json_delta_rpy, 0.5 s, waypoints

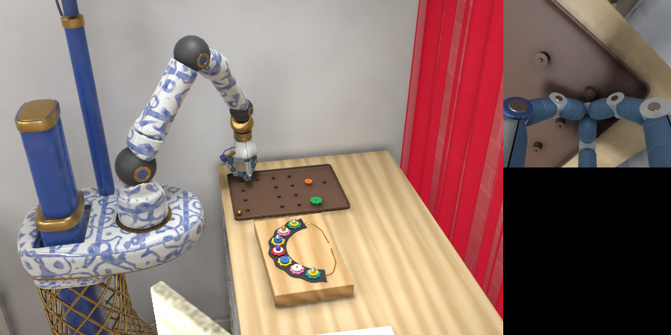R 377 251 856, 1 1 -100, -18 98 1, 5, tips 0 -11 132, 9 5 133, -9 6 133. Base. Camera 245 -1366 1871, 8 85 -52, 99 -12 -4

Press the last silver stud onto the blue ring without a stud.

{"arm": {"position": {"x": 0.5, "y": 0.1, "z": 1.3}, "rotation": {"roll": 0.1, "pitch": -0.1, "yaw": 0.0}, "grip": 0.14, "thumb": {"thumb_x": 0.0, "thumb_y": -7.0, "thumb_z": 0.0}, "index": {"index_x": 7.1, "index_y": 4.0, "index_z": 0.1}, "middle": {"middle_x": -7.0, "middle_y": 3.0, "middle_z": 0.0}}, "base": {"forward": 0.1, "left": -0.1, "turn_left": 0.0}}
